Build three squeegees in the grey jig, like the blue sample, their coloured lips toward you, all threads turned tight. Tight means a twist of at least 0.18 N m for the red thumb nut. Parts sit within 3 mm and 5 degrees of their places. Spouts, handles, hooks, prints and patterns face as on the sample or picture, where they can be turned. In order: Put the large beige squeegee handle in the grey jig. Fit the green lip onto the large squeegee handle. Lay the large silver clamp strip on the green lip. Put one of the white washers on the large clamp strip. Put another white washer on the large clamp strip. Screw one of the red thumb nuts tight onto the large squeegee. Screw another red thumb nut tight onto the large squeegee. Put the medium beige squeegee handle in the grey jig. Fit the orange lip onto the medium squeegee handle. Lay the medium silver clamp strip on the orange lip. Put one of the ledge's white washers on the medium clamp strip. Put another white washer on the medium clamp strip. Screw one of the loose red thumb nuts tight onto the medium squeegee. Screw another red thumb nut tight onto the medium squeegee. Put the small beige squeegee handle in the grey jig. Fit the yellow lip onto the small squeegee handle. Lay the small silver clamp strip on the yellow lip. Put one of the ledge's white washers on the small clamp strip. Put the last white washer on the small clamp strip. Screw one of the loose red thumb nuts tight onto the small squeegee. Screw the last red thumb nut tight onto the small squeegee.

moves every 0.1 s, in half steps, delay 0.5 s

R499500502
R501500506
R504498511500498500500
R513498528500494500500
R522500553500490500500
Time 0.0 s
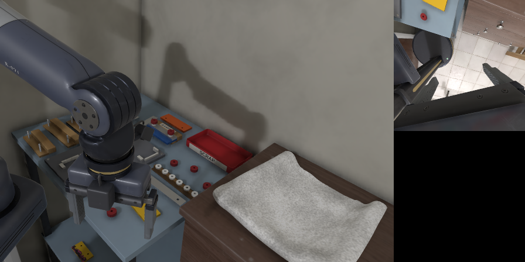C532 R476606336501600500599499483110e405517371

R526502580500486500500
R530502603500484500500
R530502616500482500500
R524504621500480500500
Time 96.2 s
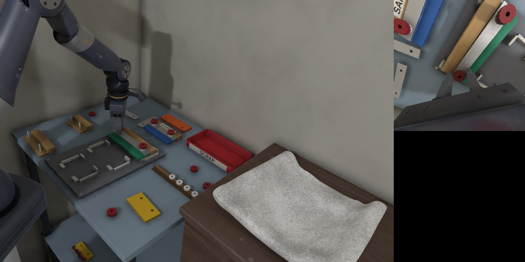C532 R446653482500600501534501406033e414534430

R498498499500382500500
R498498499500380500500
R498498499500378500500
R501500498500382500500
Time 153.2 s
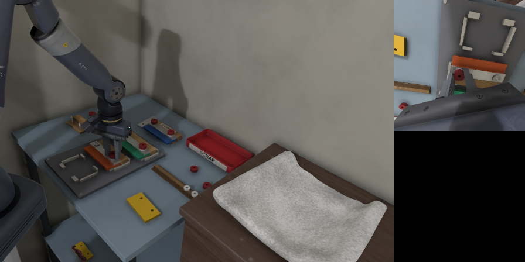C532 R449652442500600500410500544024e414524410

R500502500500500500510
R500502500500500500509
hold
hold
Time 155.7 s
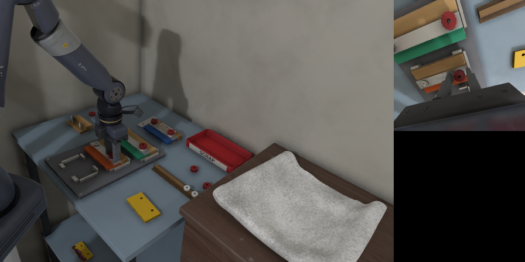C532 R449653442500600501583500445033e414524409

R500500500500388500500
R500500497500416500467
R501498498500458500500
R500498500
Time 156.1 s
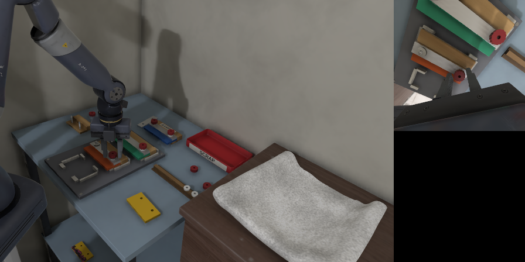C532 R449652442500600501596500529033e414524410

hold
R498498499500520500500
R498498499500554500500
R500498500500584500500
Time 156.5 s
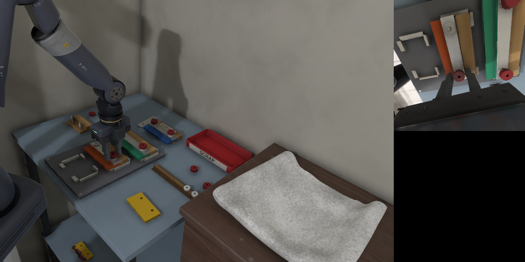C532 R449653442500600500555500584025e414524410

R500498500500606500500
R500500500500616500500
R500500500500616500500
R500498500500618500500
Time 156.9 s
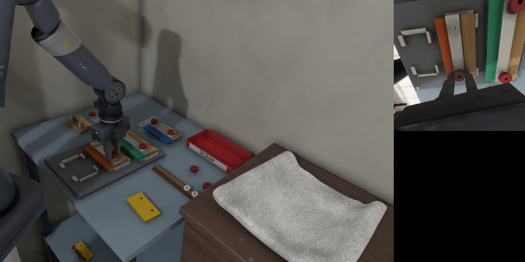C532 R449652442500600500562500578025e414524410

R500498500500620500500
R500498497500620500500
R500498497500620500500
R500498500500620500500
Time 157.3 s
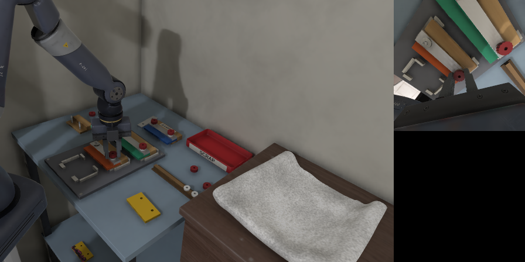C532 R449653442500600500599500512025e414524410

R500498500500620500500
R500498500500618500500
R498498499500620500500
R498498499500622500500
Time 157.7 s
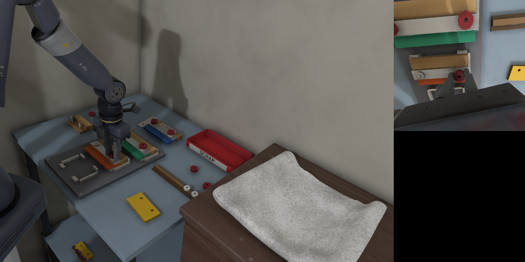C532 R449653442500600500572500430025e414524410

R500498500500618500500
R500498500500618500500
R500498500501618498500
R498498499501620498500
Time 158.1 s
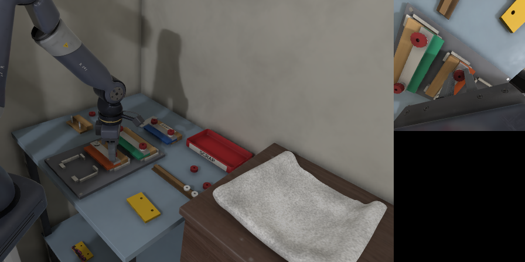C532 R449652442500600500490500400025e414524410

R498498499500620500500
R501500498500612500500
R501500498500598500500
R500498500500568500500
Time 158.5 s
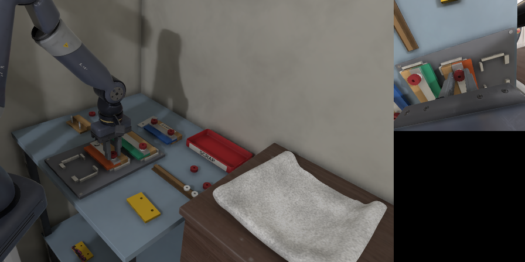C532 R449652442500600500417500445025e414524410

R498498499500532500500
hold
hold
R500498500500500500500
